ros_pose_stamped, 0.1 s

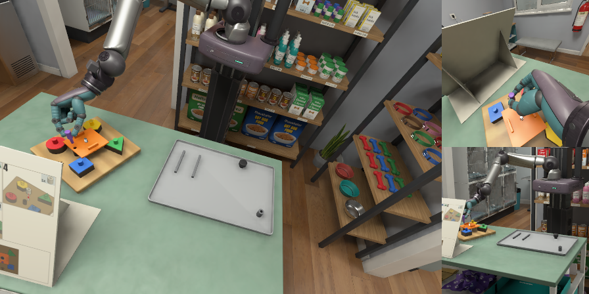R 695 -228 115, 59 39 -71, 55 -84 0, 3, tips 16 33 123, 16 59 125, 6 44 67, -10 41 59, -22 40 54. Base. Camera 997 253 633, -69 -11 -72, -36 91 21
pose: {position: {x: 0.6950, y: -0.2282, z: 0.1151}, orientation: {x: -0.886, y: -0.263, z: -0.366, w: 0.110}}
gripper: {position: 0.0031}
thumb: {thumb_x: 0.0155, thumb_y: 0.0334, thumb_z: 0.1235}
index: {index_x: 0.0156, index_y: 0.0591, index_z: 0.1255}
middle: {middle_x: 0.0064, middle_y: 0.0440, middle_z: 0.0668}
ring: {ring_x: -0.0096, ring_y: 0.0411, ring_z: 0.0594}
little: {little_x: -0.0215, little_y: 0.0402, little_z: 0.0540}
base: {forward: 0.0000, left: 0.0000, turn_left: 0.000}

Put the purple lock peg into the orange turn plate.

pose: {position: {x: 0.6944, y: -0.2274, z: 0.1090}, orientation: {x: -0.886, y: -0.263, z: -0.366, w: 0.110}}
gripper: {position: 0.0005}
thumb: {thumb_x: 0.0156, thumb_y: 0.0377, thumb_z: 0.1222}
index: {index_x: 0.0163, index_y: 0.0554, index_z: 0.1242}
middle: {middle_x: 0.0063, middle_y: 0.0439, middle_z: 0.0674}
ring: {ring_x: -0.0096, ring_y: 0.0412, ring_z: 0.0592}
little: {little_x: -0.0213, little_y: 0.0402, little_z: 0.0549}
base: {forward: 0.0000, left: 0.0001, turn_left: 0.000}
